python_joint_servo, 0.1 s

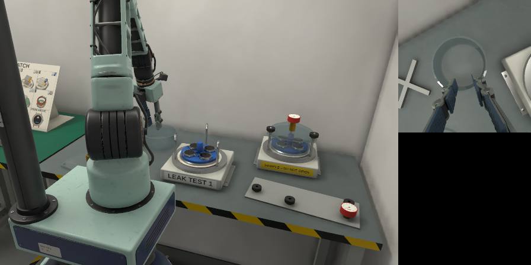R joints -28 28 -11 109 -1 27 33, 545 154 968, 29 0 -96, -20 -98 -6, 34. Torso joints 394. Base. Camera -475 -323 1437, 87 25 -41, 29 -96 3
arm.servo_j([-0.492, 0.494, -0.184, 1.911, -0.022, 0.469, 0.571])
arm.gripper.move(0.034)
torso.move(0.394)
base.move(0.000, 0.000, 0.000)

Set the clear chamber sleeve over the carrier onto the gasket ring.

arm.servo_j([-0.561, 0.563, -0.190, 1.825, -0.078, 0.435, 0.574])
arm.gripper.move(0.031)
